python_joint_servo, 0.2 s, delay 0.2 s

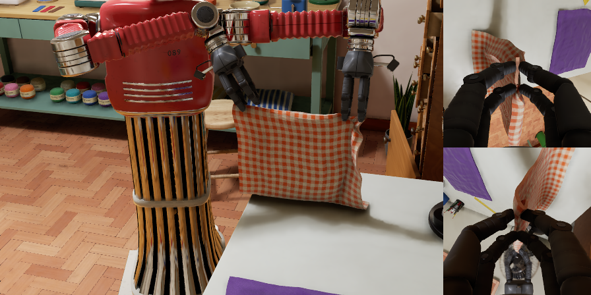R joints 103 -10 -79 98 -118 81 118, 418 270 1079, 48 45 -75, -88 25 -41, 3, tips 18 -9 147, 18 10 148, -18 5 149, -18 -5 149. L joints 114 86 -88 100 -85 86 -1, 492 516 1071, 40 -11 -91, 88 -25 41, 0, tips 19 8 146, 18 -8 147, -18 -8 148, -18 10 147. Torso joints 387. Camera 1802 271 1699, -88 -5 -47, -3 100 -4
right.servo_j([1.801, -0.176, -1.386, 1.706, -2.065, 1.410, 2.055])
right.gripper.move(0.003)
right.move_thumb(0.018, -0.009, 0.147)
right.move_index(0.018, 0.010, 0.148)
right.move_middle(-0.018, 0.005, 0.149)
right.move_ring(-0.018, -0.005, 0.149)
left.servo_j([1.985, 1.500, -1.537, 1.752, -1.478, 1.497, -0.010])
left.gripper.move(0.000)
left.move_thumb(0.019, 0.008, 0.146)
left.move_index(0.018, -0.008, 0.147)
left.move_middle(-0.018, -0.008, 0.148)
left.move_ring(-0.018, 0.010, 0.147)
torso.move(0.387)

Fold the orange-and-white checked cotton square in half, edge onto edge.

right.servo_j([1.700, -0.074, -1.497, 1.628, -2.148, 1.242, 1.926])
right.gripper.move(0.000)
right.move_thumb(0.018, -0.001, 0.144)
right.move_index(0.018, -0.002, 0.143)
right.move_middle(-0.018, -0.008, 0.143)
right.move_ring(-0.018, 0.008, 0.143)
left.servo_j([1.943, 1.335, -1.724, 1.609, -1.499, 1.241, -0.006])
left.move_thumb(0.018, -0.003, 0.141)
left.move_index(0.018, 0.012, 0.138)
left.move_middle(-0.018, 0.011, 0.138)
left.move_ring(-0.018, -0.009, 0.139)
